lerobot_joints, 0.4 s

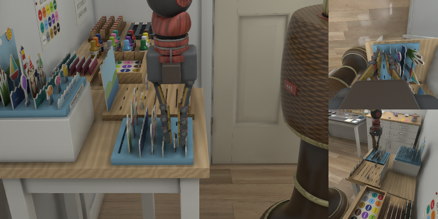R joints -22 32 30 80 0 38 -49, 609 238 855, -1 0 -100, 95 -31 -1, 13. Torso joints 250. Camera 808 943 1261, -22 -87 -43, -96 26 -4
{"j1.pos": -22.3, "j2.pos": 32.1, "j3.pos": 30.3, "j4.pos": 79.9, "j5.pos": 0.1, "j6.pos": 37.9, "j7.pos": -49.4, "grip.pos": 10, "t1.pos": 250.0}

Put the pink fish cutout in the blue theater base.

{"j1.pos": -22.3, "j2.pos": 30.5, "j3.pos": 29.7, "j4.pos": 80.6, "j5.pos": 0.1, "j6.pos": 39.3, "j7.pos": -49.4, "grip.pos": 10, "t1.pos": 250.0}
